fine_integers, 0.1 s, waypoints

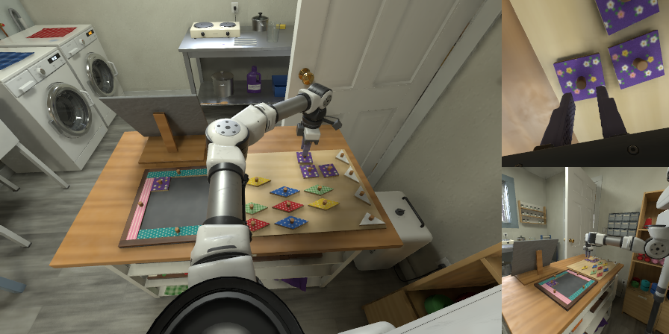R 759 -390 880, -1 1 -100, -95 31 1, 26. Base. Camera 246 -22 1431, 65 -19 -74, -28 -96 0
75922,-39018,88008,18405,-25454,-127,2621,0,0,0

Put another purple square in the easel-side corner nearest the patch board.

75884,-39932,87171,18411,-25464,-59,2621,3,7,1
